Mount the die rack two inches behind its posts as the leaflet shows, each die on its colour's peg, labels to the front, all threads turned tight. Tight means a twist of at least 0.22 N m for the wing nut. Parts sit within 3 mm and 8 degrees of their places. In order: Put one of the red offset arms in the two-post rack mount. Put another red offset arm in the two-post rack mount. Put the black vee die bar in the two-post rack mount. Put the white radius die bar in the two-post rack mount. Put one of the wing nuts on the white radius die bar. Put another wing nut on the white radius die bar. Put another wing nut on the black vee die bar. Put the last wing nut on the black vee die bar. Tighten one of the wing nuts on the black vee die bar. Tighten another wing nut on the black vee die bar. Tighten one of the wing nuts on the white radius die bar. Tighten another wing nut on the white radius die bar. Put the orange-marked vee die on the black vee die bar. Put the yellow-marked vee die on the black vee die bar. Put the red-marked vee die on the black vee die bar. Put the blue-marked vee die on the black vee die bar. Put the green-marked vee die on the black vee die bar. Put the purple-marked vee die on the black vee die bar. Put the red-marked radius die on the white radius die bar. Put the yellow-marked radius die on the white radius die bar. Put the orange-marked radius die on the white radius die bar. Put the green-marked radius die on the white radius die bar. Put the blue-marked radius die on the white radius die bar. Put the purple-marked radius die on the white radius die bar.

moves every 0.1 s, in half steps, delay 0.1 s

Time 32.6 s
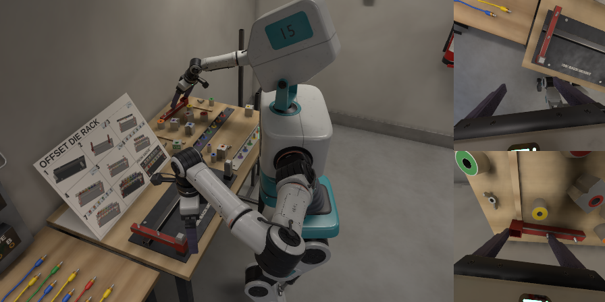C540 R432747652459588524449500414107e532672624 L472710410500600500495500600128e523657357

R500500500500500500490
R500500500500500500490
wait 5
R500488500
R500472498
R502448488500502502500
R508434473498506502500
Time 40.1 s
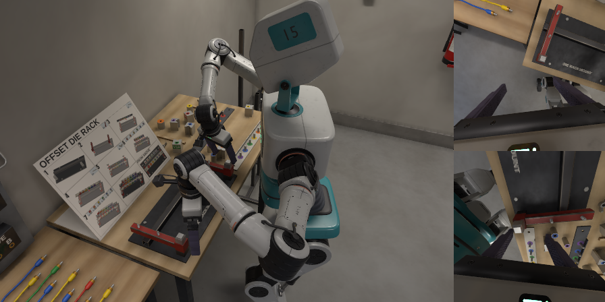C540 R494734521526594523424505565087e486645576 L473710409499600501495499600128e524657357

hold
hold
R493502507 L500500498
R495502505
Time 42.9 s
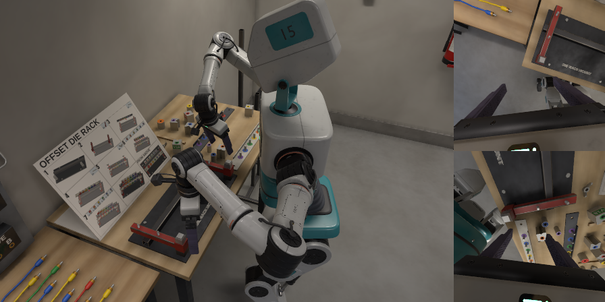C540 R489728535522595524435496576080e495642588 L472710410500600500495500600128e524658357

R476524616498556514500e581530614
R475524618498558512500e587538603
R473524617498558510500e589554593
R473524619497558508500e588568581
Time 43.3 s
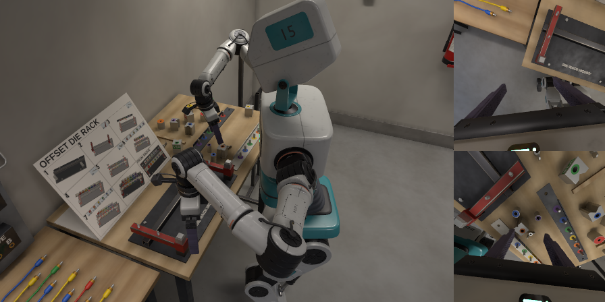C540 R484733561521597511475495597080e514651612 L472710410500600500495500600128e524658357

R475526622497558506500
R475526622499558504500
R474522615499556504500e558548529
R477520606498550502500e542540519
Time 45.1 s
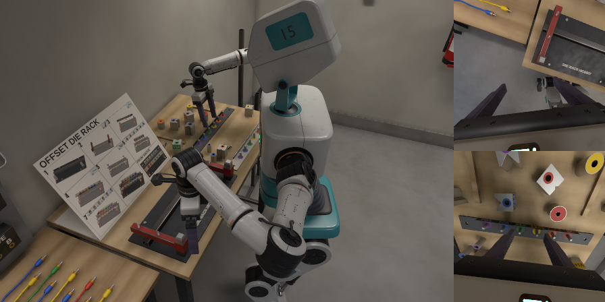C540 R476747600519598493542499591080e535669625 L472710410500600500495500600128e524657357

R509538495
R507526497
R502512498
R500504500
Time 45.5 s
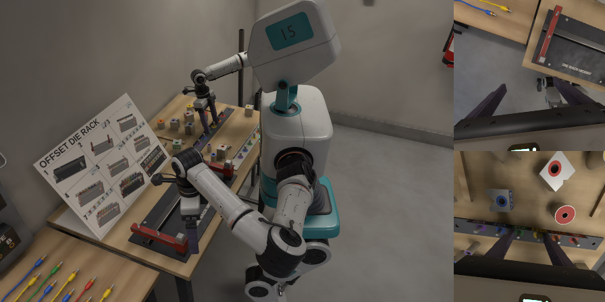C540 R477753599519598493542499591080e535670625 L472710410500600500495500600128e524657357

hold
R500500500500500500460
R500498500500500500460
R500498500500500500460
hold
R500500500500500500460
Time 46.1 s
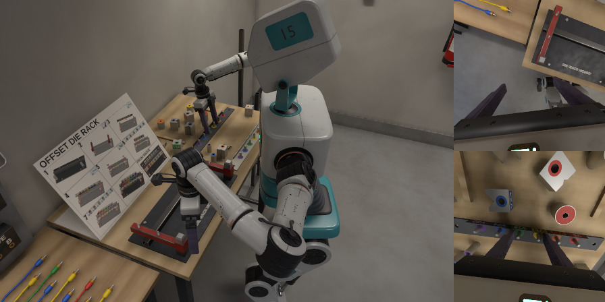C540 R477753599519598493542499591067e535670625 L472710410500600500495500600128e524657357

R500500502500500500490
R500500502500500500490
R500500502500500500490
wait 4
R500486502
R498470500
R490438486500496502500
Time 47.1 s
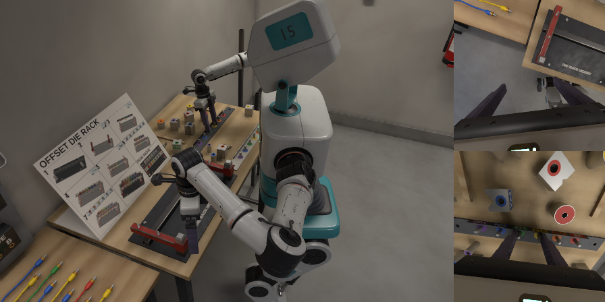C540 R478752600519598492542499591061e536671625 L472710410500600500495500600128e524658357

R484414471499490504500
R478398462501486506500
R476398458499484506500
R473402455499484506500
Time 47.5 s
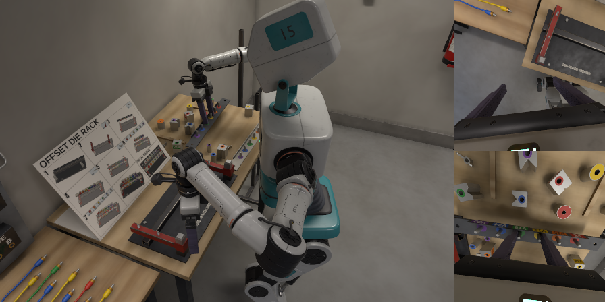C540 R473731592516599494533500594061e533665624 L472710410500600500495500600128e524657357

R473406453499482506500
R474406449499478508500
R477410444499474508500
R478418434501468508500
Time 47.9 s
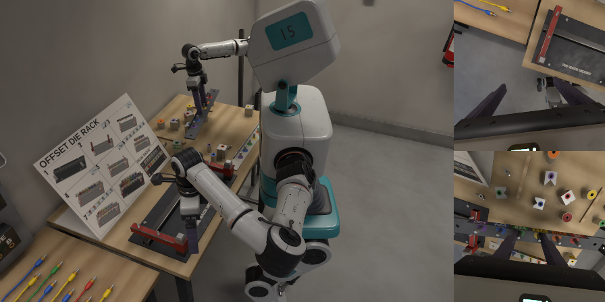C540 R468714583512599496519502598061e527659621 L472710410500600500495500600128e524657357

R480430424500460510500
R483446416500450510500e461458465
R488464411501442508500e459462463
R492482410501440506500e457472463
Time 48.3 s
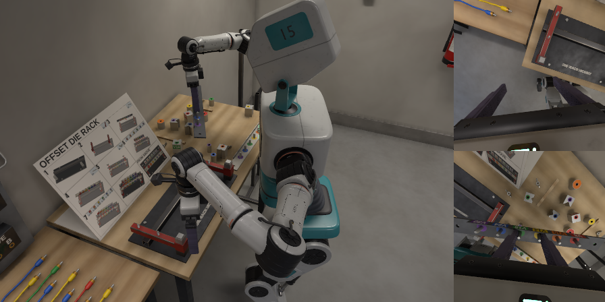C540 R464701565506600500483501599061e518650614 L472710410500600500495500600128e524657357

R495496414501440506500e457480463
R499508417501440504500e459486463
R501512417503440505500e458486459
R501514417503440505500e455490454
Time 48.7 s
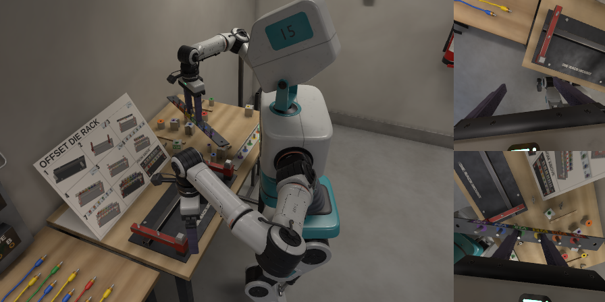C540 R463703544500600504434497575061e506645603 L472710410500600500495500600128e524657357

R499514417504440503500e455492452
R501514419504440503500e454494446
R498514421506440503500e456496442
R494514420506440503500e457498439
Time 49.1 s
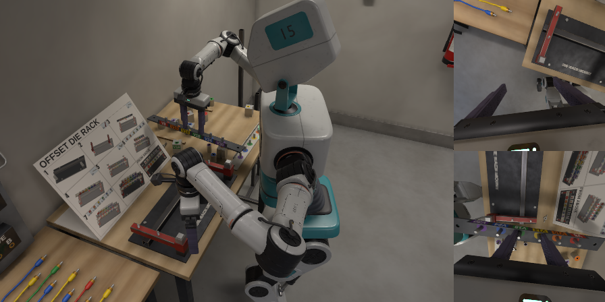C540 R463708525496600507407494535061e495644590 L472710410500600500495500600128e524657357

R490516423506442501500e459502437
R483518428506442501500e463506439
R476520433506440503500e467512442
R471522439506440503500e471514443
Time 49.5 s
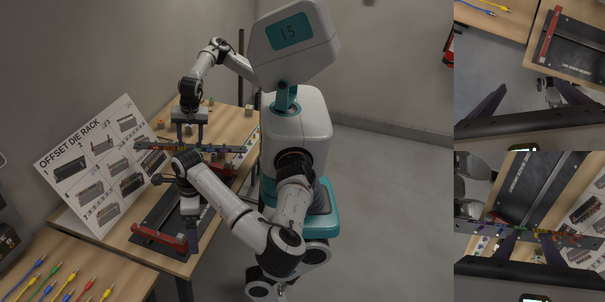C540 R460713511492599508400493493061e488645579 L472710410500600500495500600128e524657357

R467526442508442501500e473518443
R458526447508442503500e476520448
R451528450508440503500e480522450
R444530455508440503500e482524450 L502500500
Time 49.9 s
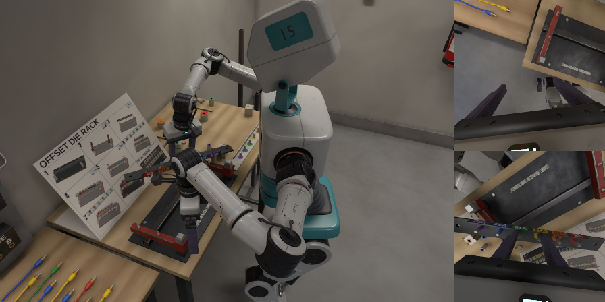C540 R450721497487599509419494442061e480651563 L472710410500600500495500600128e524657357

R440532460508442503500e485526455
R437530466506446503500e488526462
R440526472508452503500e490526462
R452518482505466505500e494518475
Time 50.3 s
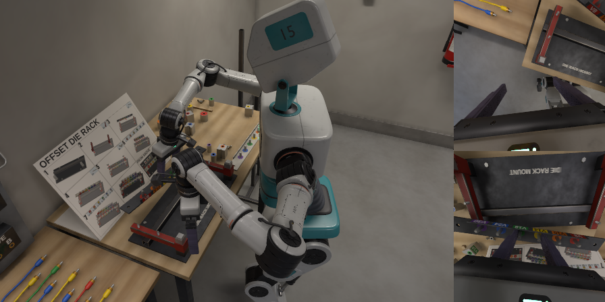C540 R439729489483598507448498415061e477657556 L472710410500600500495500600128e524657357

R469508489503480505500e498508486
R484498497501492504500e499500492
R496494499500498502500e500498500
Re501496504
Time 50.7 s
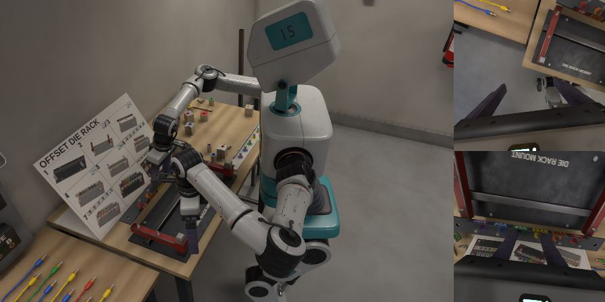C540 R433732487481598507461498408061e476660551 L472710410500600500495500600128e524657357

hold
hold
hold
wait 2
R513492496
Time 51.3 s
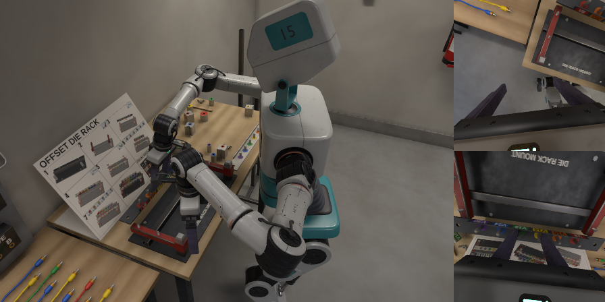C540 R433732487481598506461498408061e476660551 L472710410500600500495500600128e524657357

R524492492
R532492489
R534492487
R528496490500498502500
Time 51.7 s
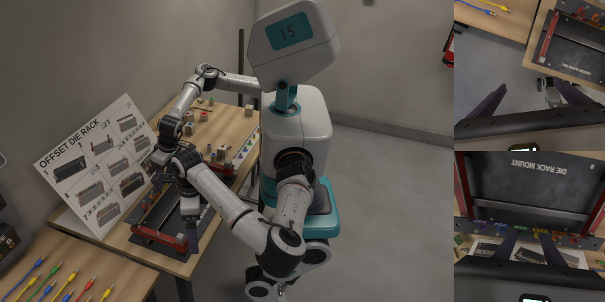C540 R438732485480598507461498408061e476659551 L472710410500600500495500600128e524657357

R517500493
R509504497
R502506498
R500504498
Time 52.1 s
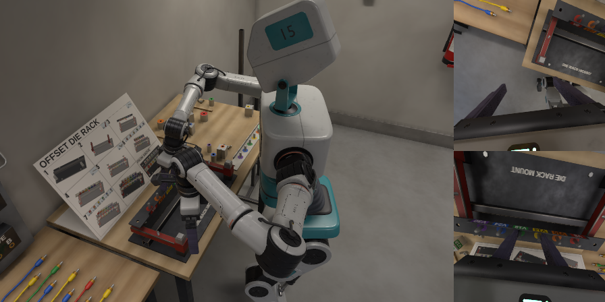C540 R441734484480598506461498408061e476659551 L472710410500600500495500600128e524657357

R501502496500500500500
R500502498502500498500
R500504500504500499500
R502506500
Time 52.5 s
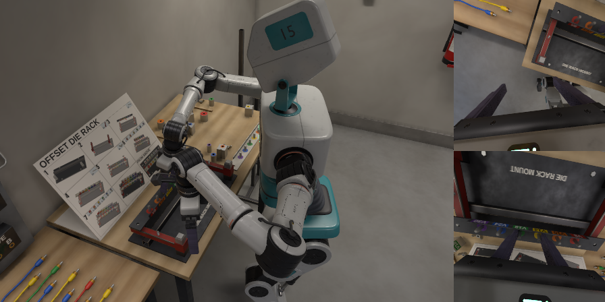C540 R441736483481598508461500408061e476661549 L472710410500600500495500600128e524657357

R502504500
R502500500
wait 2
R500500500500500500512
hold
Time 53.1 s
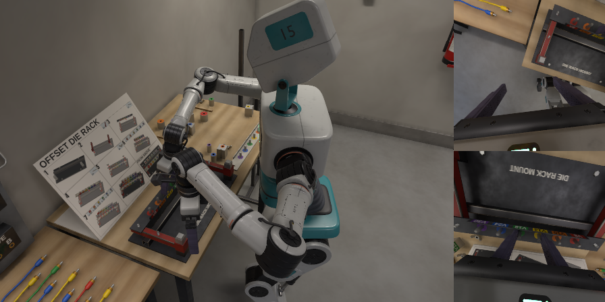C540 R441738484481598508461500408061e476662550 L472710410500600500495500600128e524657357

hold
hold
hold
hold
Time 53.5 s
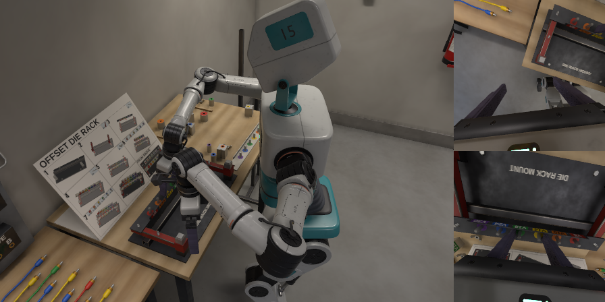C540 R441738483481598508461500408073e476662549 L472710410500600500495500600128e524657357

hold
hold
R502488500
R502474500
R502460502
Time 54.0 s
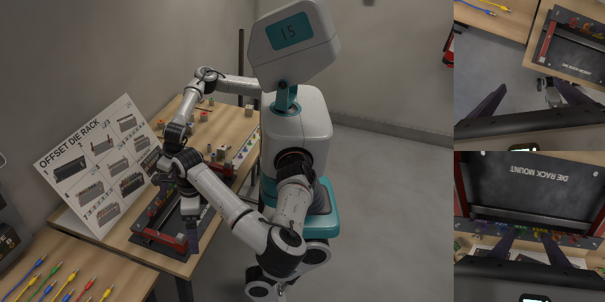C540 R441736484481598508461500408073e476661550 L472710410500600500495500600128e524657357

R507454507500496498507
R521462524503484494500
R536476540504472490500
R555484559502458488500
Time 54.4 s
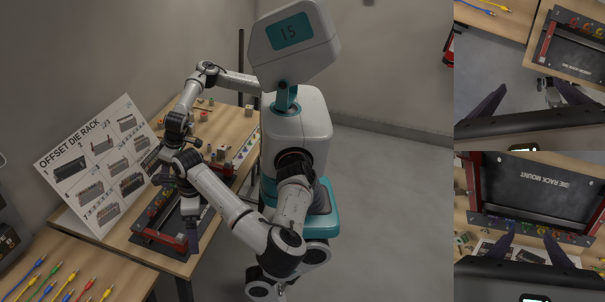C540 R446727489483598507473502404080e477656556 L473710410500600500495500600128e524657357

R569486574501448484500
R576486581499444484500
R578486581499442484500e533502598
R569488574499446484500e535502585
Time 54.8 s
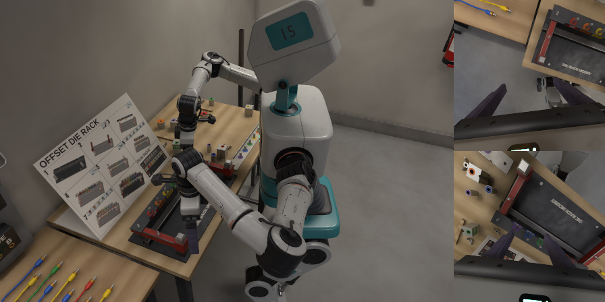C540 R460724504491600501509502400080e481657573 L472710410500600500495500600128e524658357

R557490562498456486500
R542494543500470490500
R526498524501482494500
R513500510
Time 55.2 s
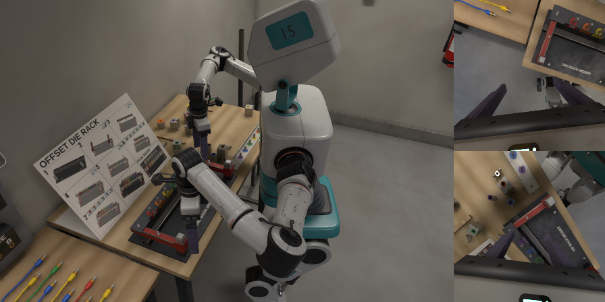C540 R471722516499600498539499408080e489658590 L473710410500600500495500600128e524657357

R501500504500498498500
hold
R500500500
B500500499
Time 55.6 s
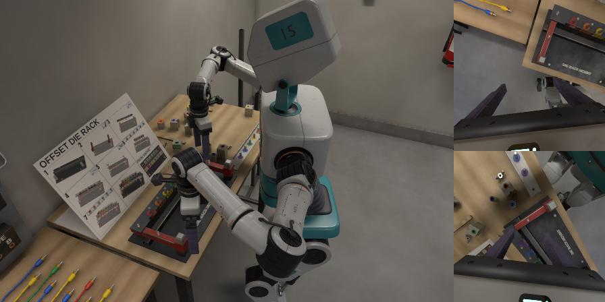C540 R471722516500600498540499408080e489658591 L472710410500600500495500600128e524657357

B500500494
B500500485
B500500475
B500500465
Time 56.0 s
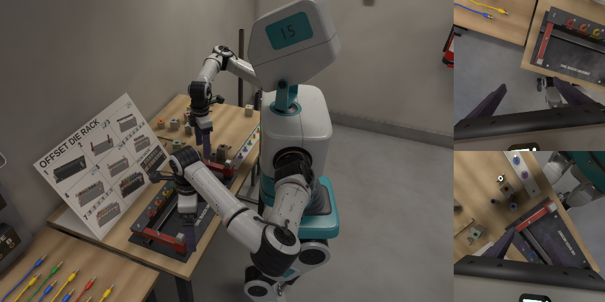C540 R473722520500600499536499407080e493658594 L469710414500600500499500600128e518657358

L500500502 B500500455
R500500502 B500500447
B500500440
B500500434
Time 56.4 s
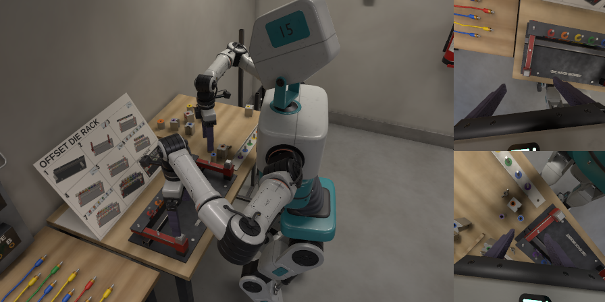C540 R479722534500600499521499402080e511658603 L458710430500600500515500599128e498657367

L498500502 B500500429
R502500500 B500500425
B500500423
B500501423
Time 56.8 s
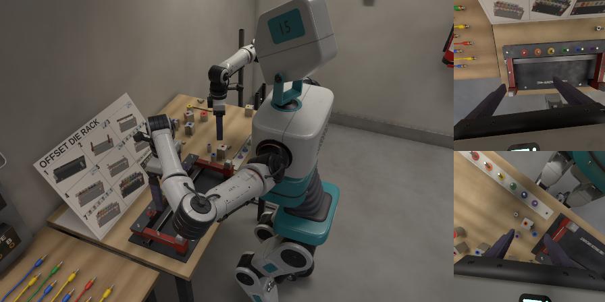C540 R492722552499600499498499400080e539658612 L447710455500600500537500593128e471657385

B500501424
B500500427
B500499430
B500500435
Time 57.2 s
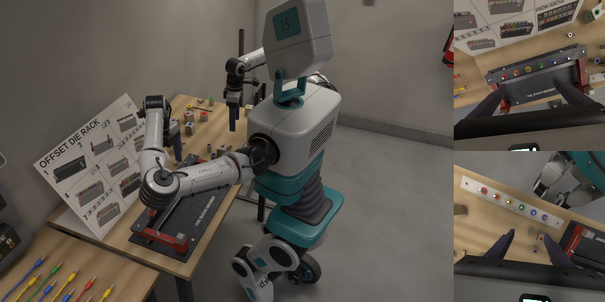C540 R506722564499600499477499403080e561658613 L443710478500600500555500583128e455657402

B500500442
L500500498 B500500450
R498500500 L500500498 B500500458
B500500467
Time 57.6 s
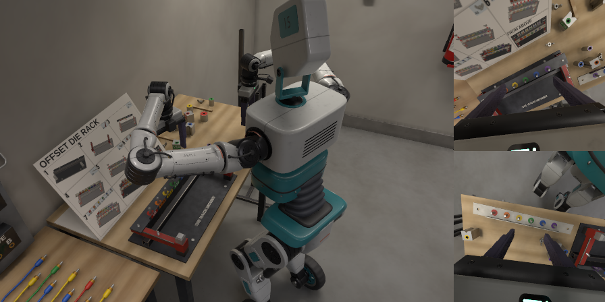C540 R520722573499600499461498408080e584658611 L443710499500600500569500573128e441657423

B500500477
L500500498 B500500487
hold
L498500498
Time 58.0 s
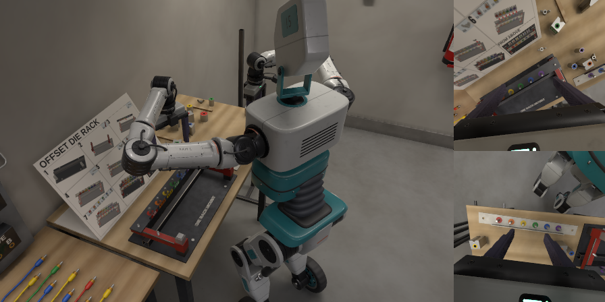C540 R525722575499600499455498411080e593658609 L444710506500600500573500568128e436657433

R498500500
hold
R500500500
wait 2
R500510500
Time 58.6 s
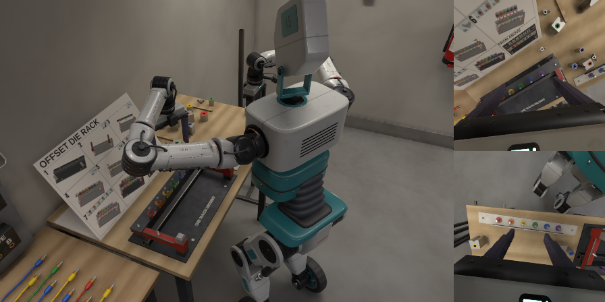C540 R525722575499600499455499410080e593658609 L444710506500600500573500568128e436658432

R500522500
R500542500
R500558500500500498500
R500564500
